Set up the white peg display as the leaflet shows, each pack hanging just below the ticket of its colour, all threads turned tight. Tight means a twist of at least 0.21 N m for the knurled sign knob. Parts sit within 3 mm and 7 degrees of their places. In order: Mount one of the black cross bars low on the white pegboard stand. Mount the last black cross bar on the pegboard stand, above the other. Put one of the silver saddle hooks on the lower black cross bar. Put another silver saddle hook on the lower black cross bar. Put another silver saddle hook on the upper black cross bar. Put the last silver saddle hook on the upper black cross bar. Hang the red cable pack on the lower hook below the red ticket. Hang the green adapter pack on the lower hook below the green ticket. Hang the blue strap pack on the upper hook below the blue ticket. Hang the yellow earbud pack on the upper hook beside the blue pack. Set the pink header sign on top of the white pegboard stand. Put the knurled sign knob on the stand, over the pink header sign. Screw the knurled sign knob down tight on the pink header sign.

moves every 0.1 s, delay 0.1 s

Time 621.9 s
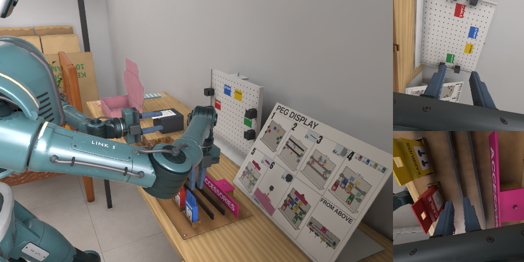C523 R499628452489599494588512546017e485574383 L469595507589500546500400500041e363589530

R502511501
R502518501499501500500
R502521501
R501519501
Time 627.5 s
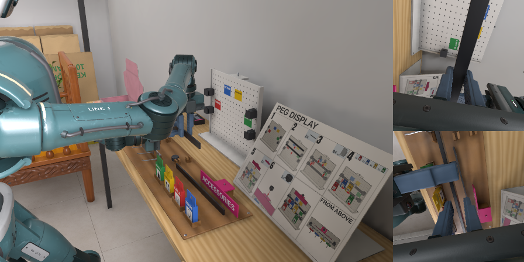C523 R490598480500600499589501545022e478555408 L487596494589500545499400501019e381601519

hold
R500496500
R500490500e502490499
R501479499502500500500e505486497
R504468496505500500500e510484488
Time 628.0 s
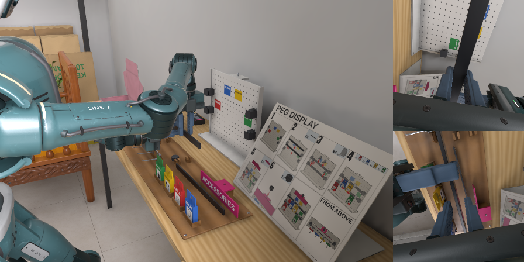C523 R490595480500600499589501545022e479552407 L487596494589500545499400501019e381601519

R508467491509499502500e515492477 L502500502
R513477485514498503500 L505501507
R515488482518498504500 L512502516
R516495481519497505500 L519504527
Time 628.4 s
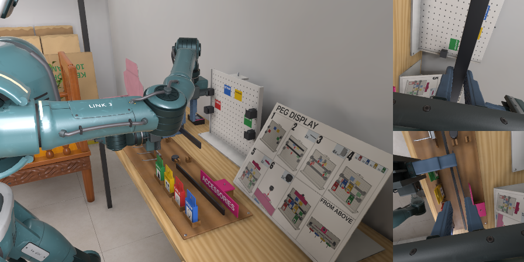C523 R494584476497599515588496547022e486552394 L488596496589500545499400502019e381600520

R514504482518497505500 L525504536
R513517484516498504500 L529505542
R509529489511499502497 L531505544501500500500e511487510
R504537495505499501497 L531506545e513488508
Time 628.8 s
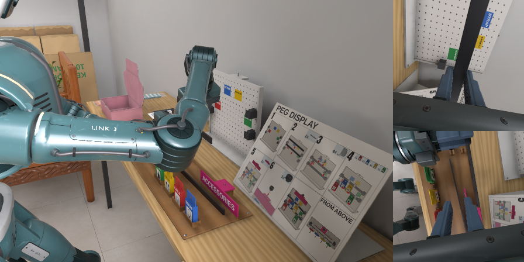C523 R500587468491592539587489548022e490564377 L499598512589500545499400501019e384596524

R500542499 L531506544e515491504
R500544500 L531506542e517493501
R500543499 L531504538e520494499
R500543499 L532503534e524496496
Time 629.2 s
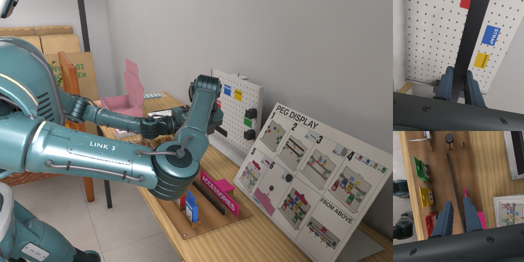C523 R501605468490591541587488548019e487573375 L512600530589499545499400501019e391592525

R500542500501500500500 L533502528500500500500e527497492
R500542500 L533501522e529496490
R500535500 L528500516e527495490
R500526500 L521500510e521496492
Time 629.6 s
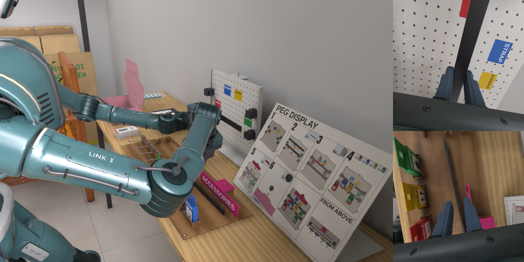C523 R501622468490590541587488548019e484580374 L525601542589499545499400501019e403591522

R499515500 L513500505
hold
L501500500
hold
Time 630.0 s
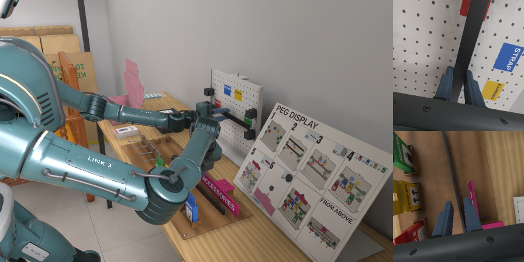C523 R501628468490590541587488548019e483582374 L530601544589499545499400501019e406590520

hold
R501500500
L500500500
L500504502500499499500
L500508503
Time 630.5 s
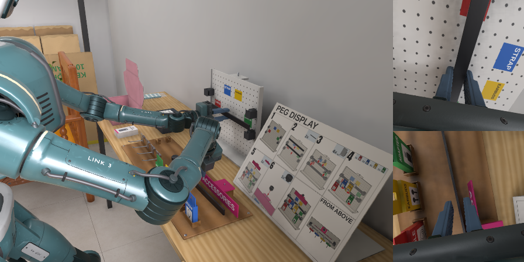C523 R501628468490590541587488548019e483581374 L530601544589499545499400501019e406590520

L500511502500500499500
L500511501
L500512500
L500510499
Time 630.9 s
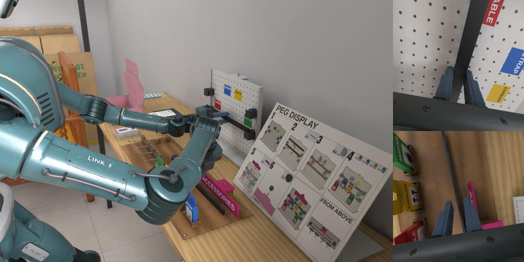C523 R501628468490590541587488548019e483581374 L530606545589498545498400501019e407592518

L500509500
L500507500
hold
L500501500
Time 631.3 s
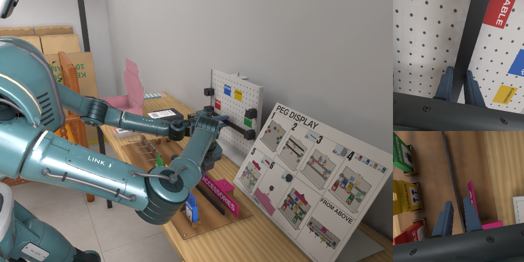C523 R501628468490590541587488548019e483581374 L530609545589498545498400501019e407593517

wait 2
R500505500 L500500500500500500513
R500511500 L499500500
R499517500500500501500 L494501497
R499519500 L487501494
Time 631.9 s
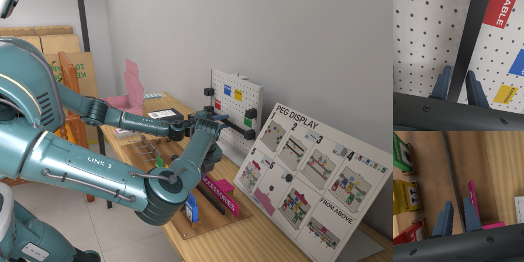C523 R501631468490590541587488548019e482583374 L529609545589498545498400500032e406593517

R500518500 L476500488
R500513500500500500481 L466498483
R500507500 L457495478
L454492476500500500503e459499516
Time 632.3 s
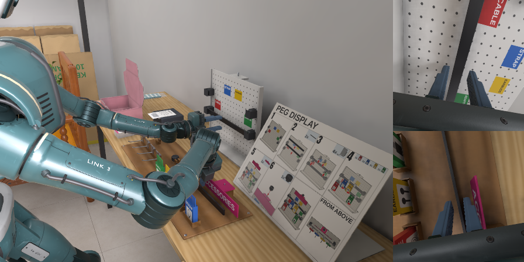C523 R501637468489590541587489548013e481585375 L518609539589499545498400501032e393596521

L454489474e462496515
L454487473e464494513
L454486473500499500500
L454486473500499500503
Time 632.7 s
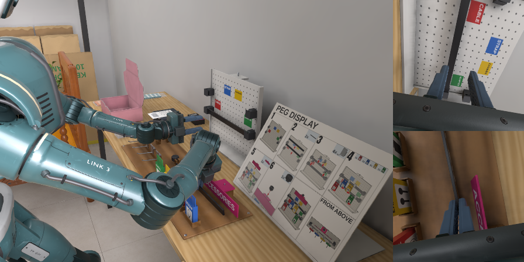C523 R501637468489590542587489548004e481585375 L499605528589499545498400501035e377594527

L455486473500500500500
L455486474
L458486476500500500500
L463487478e480490505
